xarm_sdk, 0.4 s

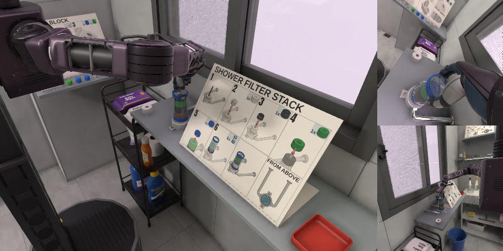R 456 -207 140, -1 -1 -100, 36 93 -1, 51, tips 13 8 105, 20 72 105, 5 71 105, -8 35 48, -18 35 43. Base. Camera -27 -880 587, 50 64 -58, 79 -61 -1
arm.set_servo_cartesian([456.1, -207.3, 139.8, -179.5, -0.2, 159.2])
arm.set_gripper_position(541)
arm.move_thumb(12.9, 7.5, 104.6)
arm.move_index(20.1, 71.7, 105.4)
arm.move_middle(5.0, 71.3, 105.1)
arm.move_ring(-8.2, 34.9, 47.6)
arm.move_little(-18.3, 35.2, 42.8)
base.move(0.0, 0.0, 0.0)

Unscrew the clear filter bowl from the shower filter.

arm.set_servo_cartesian([456.0, -206.2, 140.2, -180.4, 0.1, 189.4])
arm.set_gripper_position(387)
arm.move_thumb(13.0, 25.2, 102.8)
arm.move_index(19.0, 62.7, 104.5)
arm.move_middle(5.1, 61.0, 103.3)
arm.move_ring(-8.3, 34.3, 48.0)
arm.move_little(-18.1, 35.4, 42.6)
